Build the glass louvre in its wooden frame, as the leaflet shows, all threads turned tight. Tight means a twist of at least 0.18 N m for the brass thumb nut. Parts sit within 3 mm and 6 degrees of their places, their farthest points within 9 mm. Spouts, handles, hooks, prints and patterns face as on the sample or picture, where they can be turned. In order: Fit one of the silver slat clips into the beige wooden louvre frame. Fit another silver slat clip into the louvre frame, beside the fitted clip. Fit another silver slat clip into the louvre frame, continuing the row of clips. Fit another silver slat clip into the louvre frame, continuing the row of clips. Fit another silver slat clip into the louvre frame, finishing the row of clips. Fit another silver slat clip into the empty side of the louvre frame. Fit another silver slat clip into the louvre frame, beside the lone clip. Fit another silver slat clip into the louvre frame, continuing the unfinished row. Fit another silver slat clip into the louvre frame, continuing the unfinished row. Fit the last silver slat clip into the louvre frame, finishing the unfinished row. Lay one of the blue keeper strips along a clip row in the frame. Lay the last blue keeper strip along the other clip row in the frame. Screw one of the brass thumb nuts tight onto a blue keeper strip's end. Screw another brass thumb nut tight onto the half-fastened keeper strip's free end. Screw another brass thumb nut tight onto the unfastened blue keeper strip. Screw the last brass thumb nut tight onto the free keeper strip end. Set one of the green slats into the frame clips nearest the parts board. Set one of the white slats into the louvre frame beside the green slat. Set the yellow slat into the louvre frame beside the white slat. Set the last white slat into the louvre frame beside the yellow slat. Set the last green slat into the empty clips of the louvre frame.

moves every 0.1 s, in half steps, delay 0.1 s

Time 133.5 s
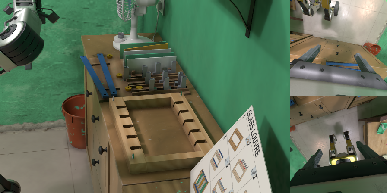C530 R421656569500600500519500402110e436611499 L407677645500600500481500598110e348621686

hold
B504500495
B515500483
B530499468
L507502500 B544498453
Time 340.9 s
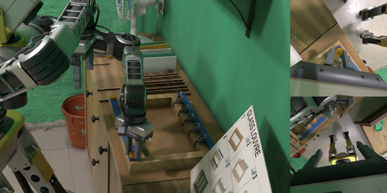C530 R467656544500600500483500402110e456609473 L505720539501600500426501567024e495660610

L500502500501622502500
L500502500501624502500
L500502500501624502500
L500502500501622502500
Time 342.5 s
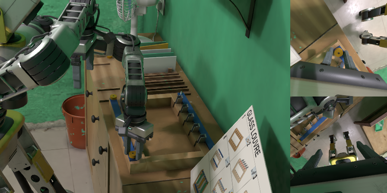C530 R467656544500600500483500402110e456609473 L505720539500600500412500547033e495660610

L500500500500378500500
L500500500500376500500
L500500500500376500500
L500500500500378500500
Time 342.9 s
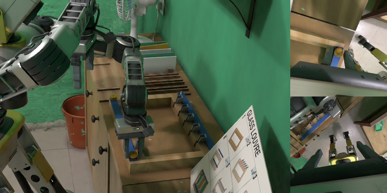C530 R467656544500600500483500402110e456609473 L505720539500600500408500461033e494662610

L500500500502378499500
L500500500503378501500
L499500498500378500500
L500500500500378500500
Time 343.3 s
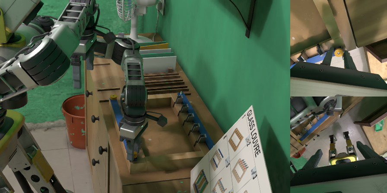C530 R467656544500600500483500402110e456609473 L505720539500600500473500404033e494664610

L500500500500378500500
L500500500500378500500
L500500500500378500500
L500500500500378500500e494522499
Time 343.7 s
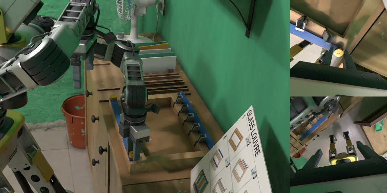C530 R467656544500600500483500402110e456609473 L505720539500600500558500418033e494667610

L500500500500386500500
L500500500500428500500
L500500500500472500500
hold
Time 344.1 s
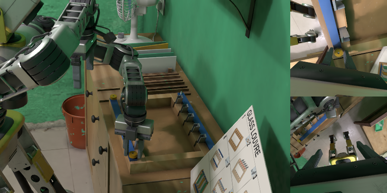C530 R467656544500600500483500402110e456609473 L505720539500600499598500480033e493670610

hold
L500500500500550500467
L500500500500600500500
L500502500500620500500
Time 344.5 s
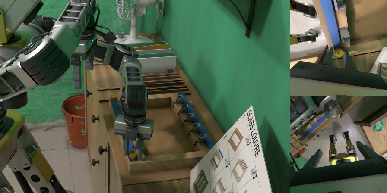C530 R467656544500600500483500402110e456609473 L505720539500600499595500470026e493670610

L500502500500622500500
L500502500500622500500
L500502500500622500500
L500502500500622500500
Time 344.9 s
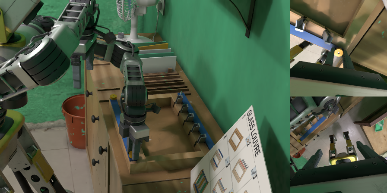C530 R467656544500600500483500402110e456609473 L505720539500600500537500407025e494667610

L500502500500622500500
L500502500500624500500
L500502500500624500500
L500502500500622500500
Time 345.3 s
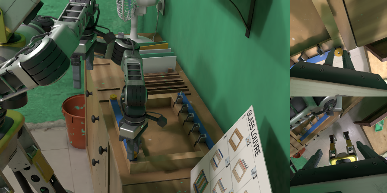C530 R467656544500600500483500402110e456609473 L505720539500600500450500413025e494664610

L500502500500622500500
L500502500500622500500
L500502500500618500500
L500500500500500500500
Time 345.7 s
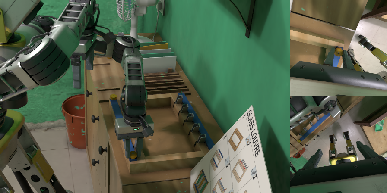C530 R467656544500600500483500402110e456609473 L505720539500600500402500483025e494662610

hold
hold
hold
hold
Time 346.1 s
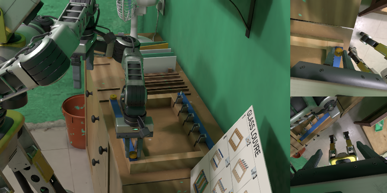C530 R467656544500600500483500402110e456609473 L505720539500600500401500484025e494662610

L500500500500496500510
L500500500500496500508
hold
L500490500
L500472500
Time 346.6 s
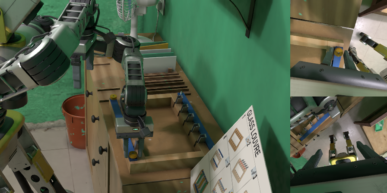C530 R467656544500600500483500402110e456609473 L505720539500600500402500483033e494662610

L498446511500498500500
L496422529500494500500
L490430557500484500500
L484460588500476500503
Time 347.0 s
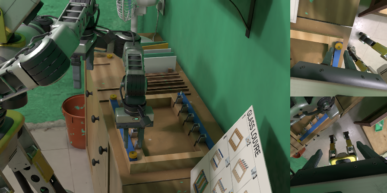C530 R467656543500600500483500402110e456609473 L504710542500600500402500481033e495657613

L479490608500472500500
L479502615501470502500
L479510615501470502500
L479512613501470502500
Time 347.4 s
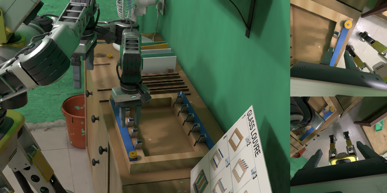C530 R467656544500600500483500402110e456609473 L500705562501600500408500462036e493655634

L479512613501470502500
L477512614501470502500
L477510614500472500500
L477510614500472500500
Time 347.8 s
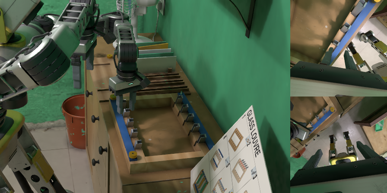C530 R467656544500600500483500402110e456609473 L496707587500600500418500443036e481656657

L479510613501470502500
L479510613501470502500
L479510613500470500500
L480510614500470500500
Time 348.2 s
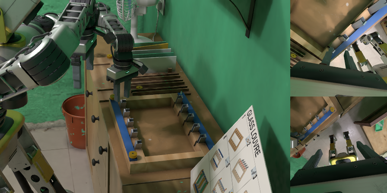C530 R467656544500600500483500402110e456609473 L491709611500600500432500426036e461655676

L480510614501470502500
L479510613503472501500
L479508613502472499500
L479508613500470500500e400484516
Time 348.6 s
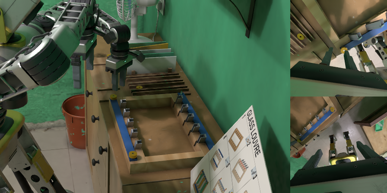C530 R467656544500600500483500402110e456609473 L487711635500600500450500413036e437650687

L479510613500470500500e410486505
L479510613500470500500e422486499
L479510615501470502500e433486497
L480510614501470502500
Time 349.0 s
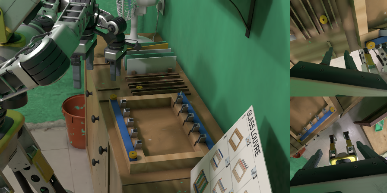C530 R467656544500600500483500402110e456609473 L482713659500600499470499405036e417646688

L479510613502470499500
L479510613502470499500
L479510613500472500500
L479510613500472500500e489504498
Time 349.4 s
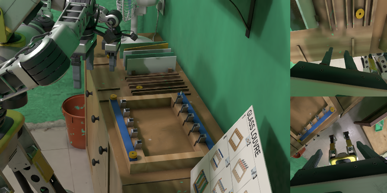C530 R467656544500600500483500402110e456609473 L478715683500600500492500400036e408644687

L479510613502470499500e494506499
L479508613503470501500e503506501
L479508613501470502500e514506503
L481510612500472500500e522510504
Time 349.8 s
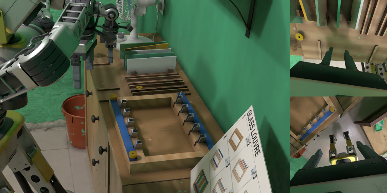C530 R467656544500600500483500402110e456610473 L473717707500600500514500401036e407645687

L481510612500472500500e535510506
L481510609502472499500e546514508
L483510590503476501500
L490512564503484501500
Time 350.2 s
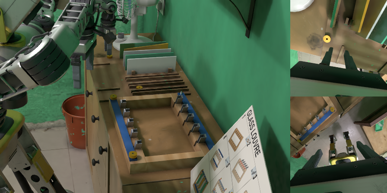C530 R467656544500600500483500402110e456609473 L469719731500600499534499406036e414647688

L496512537503490501500
L500510514
L501508502500500500500
L500504500
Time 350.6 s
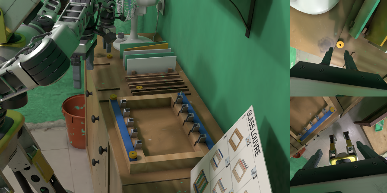C530 R467656544500600500483500402110e456609473 L467722740500600500542500409036e420649689

L500500500500500500500
hold
hold
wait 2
Re500500500 Le496514501
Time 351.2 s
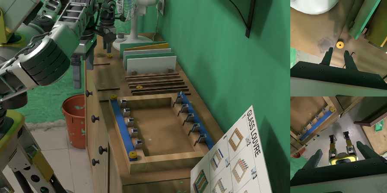C530 R467656544500600500483500402110e456609473 L467722740500600500542500409036e421649689

Le492522498
Le493524497
Le493520497
Le497520499
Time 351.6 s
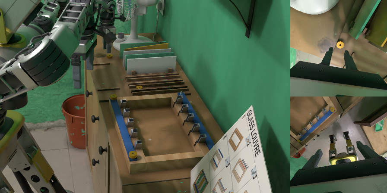C530 R467655544500600500483500401110e456610473 L467722740500600500542500409036e419653689

Le496522498
Le496524498
Le499524498
Le498522497
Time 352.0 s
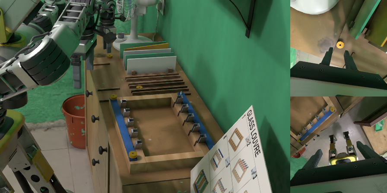C530 R467656544500600500483500402110e456609473 L467722740500600500542500409036e418657688

Le501524497
Le503526498
hold
hold
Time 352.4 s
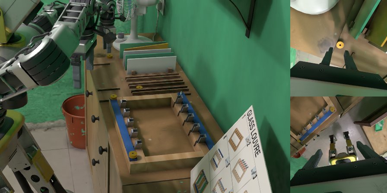C530 R467656544500600500483500402110e456609473 L467722740500600500542500409036e418662688

hold
Re497510502 L511512502e513508501
L521524506
L518532505
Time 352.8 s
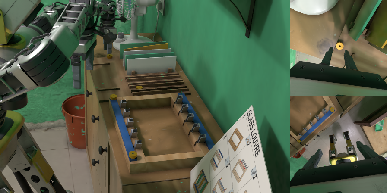C530 R466656543500600500483500402110e455610473 L469724740500600500542500409036e419663688

L509532503
L501528502
L503516501
hold
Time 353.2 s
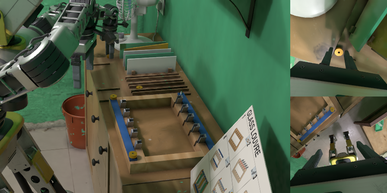C530 R467656544500600500483500402110e455611473 L471730741500600500542500409036e424663688

hold
L498500501500500500464
hold
hold
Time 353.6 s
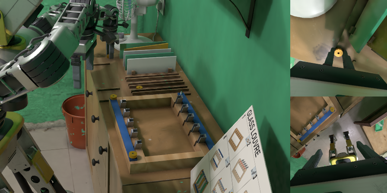C530 R467656544500600500483500402110e455611473 L471730741500600500542500409025e424663688

hold
L499498498
L499482498
L500460500
L502428499
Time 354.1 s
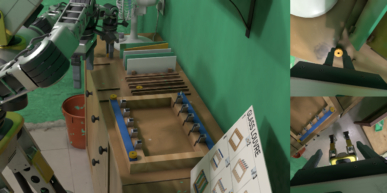C530 R467656544500600500483500402110e455611473 L470728741500600500542500409025e423663688

L502402499e494490502
L500388500e504488502
L500390500e510484501
L500414500
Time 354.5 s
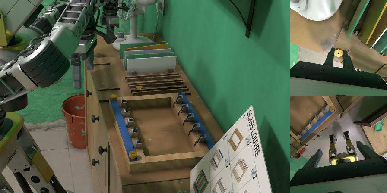C530 R467656544500600500483500402110e455611473 L471707741500600500542500409025e422661688

L500442500
L500472500
hold
hold
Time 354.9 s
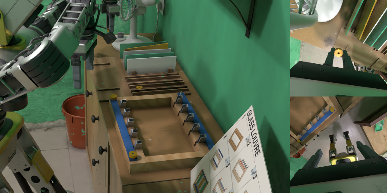C530 R467656543500600500483500402110e455611473 L470697741500600501542501409025e424658688

hold
B499500496
B495500486
B489500471
L503498498 B483501455
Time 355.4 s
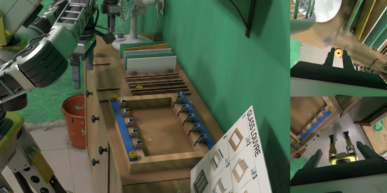C530 R466656543500600500481500402110e453611472 L473697740500600500541500409025e425658688

B479501443
R499500498 L502500499 B475501434
B473501429
L500500500 B473502427
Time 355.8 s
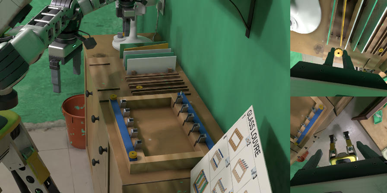C530 R454656534500600500466500406110e430611467 L492697728500600500526500403025e437658684

B474502430
B477502436
B480501445
B484501457
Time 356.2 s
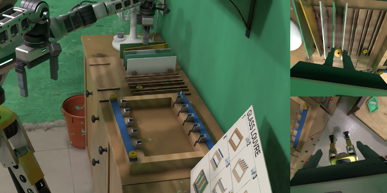C530 R436656527500600500447500415110e399611465 L514697708500600500505500400025e451658677

L498500501 B490500472
R501500502
L499500503 B504500506
R503500501 B513501523
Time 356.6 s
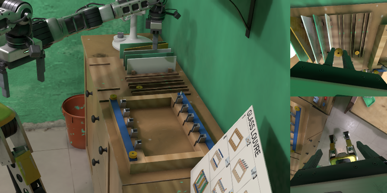C530 R428656525500600500440500420110e386611467 L522697698500600500496500400025e456658673

L499502503 B522501540
L498502501 B530501554
B536502564
R501500502 L498500501 B538502568
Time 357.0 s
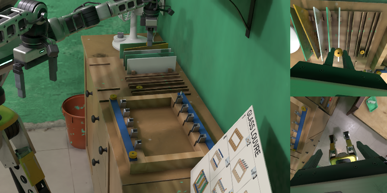C530 R440656526500600500449500414110e404611464 L514697709500600500507500400025e452658676

B537502567
B533502561
L500498500 B527502550
B519501535
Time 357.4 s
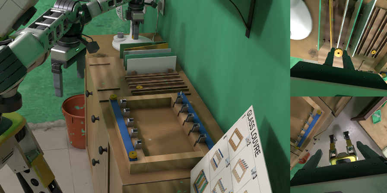C530 R461656531500600500466500406110e438610463 L498697725500600500526500403025e443658681

R499500498 L502498499 B510500517
hold
L503498498
L502500499
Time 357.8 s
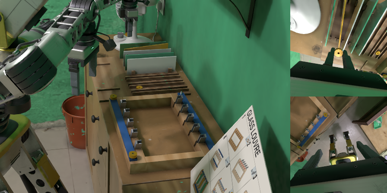C530 R468656533500600500473500404110e449611465 L492697730500600500532500405025e441658682

R500500500
hold
hold
L508502487500504500500
L520506469500508500500
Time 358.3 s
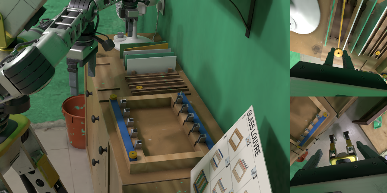C530 R467656533500600500472500404110e449611464 L492697729500600500532500405025e441658682

L537508444500514500500
L550512423500518500500
L558514411500520500500
L561516408497522499500
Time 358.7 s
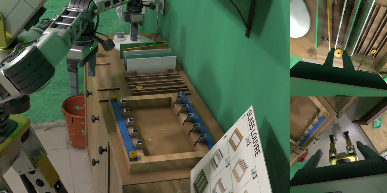C530 R468656533500600500472500404110e449611464 L500699719500600501523501403025e439659682

L563514407497522499500
L563514407500522500500
L562514406500522500500
L560516407499522498500
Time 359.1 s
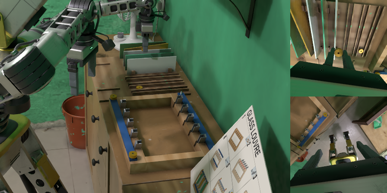C530 R468656533500600500472500404110e449611464 L513702699500600500507500400025e444656681

L561516408499522498500
L561514408500522500500
L561514408500522500500
L561514408499522498500
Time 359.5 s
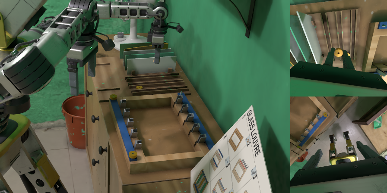C530 R468656533500600500472500404110e449611464 L526705679500600500491500400025e454652679

Re500500500 L561514408499522498500e567472467
L561514408500522500500
L562512413500522500500
L555516417500520500500
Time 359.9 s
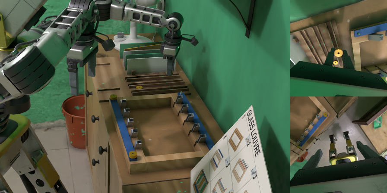C530 R468656533500600500472500404110e449611464 L539708659500600500475500403025e468647672

L543510435499516498500
L527506458499510498500
L514502478
L508500490500502500500
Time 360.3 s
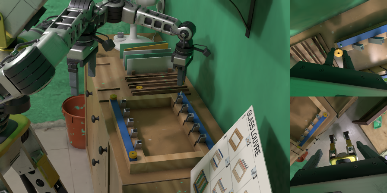C530 R468656533500600500472500404110e449611464 L548711645500600500464500407025e479645663

hold
L502500499
L500500500
hold
hold
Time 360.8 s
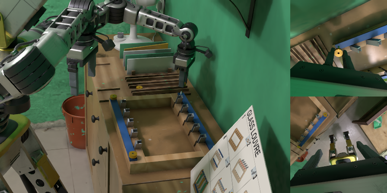C530 R468656533500600500472500404110e449611464 L549711644500600500463500407025e481645662

L500502500
L499506498
L499510498
L499512498
L500512500
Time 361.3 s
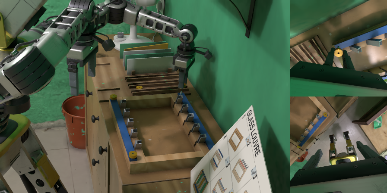C530 R468656533500600500472500404110e449611464 L549712644500600500463500407025e481645662

L500512500
L500512500
L500512500
L500512500
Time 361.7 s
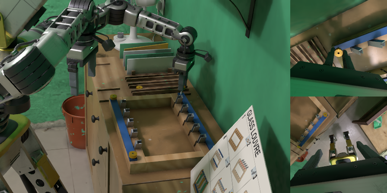C530 R468656533500600500472500404110e449611464 L549715644500600500463500407025e481646662

L500510500
L500510500
L500508500
L500508500
